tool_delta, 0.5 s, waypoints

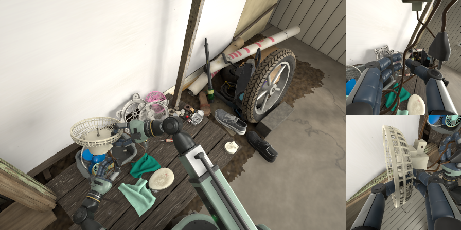R -173 737 397, -91 41 2, 35 78 -52, 0, tips 0 6 138, 12 18 149, -12 17 149. L -189 935 375, 33 0 94, 89 -32 -31, 7, tips 0 12 146, 12 -12 147, -12 -11 147. Camera 1340, 7 82 56, 100 -8 0

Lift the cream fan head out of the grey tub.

R499499499501499500500t500521483i500466483m500467484 L500500500500500500494t500482493i500517495m500517495
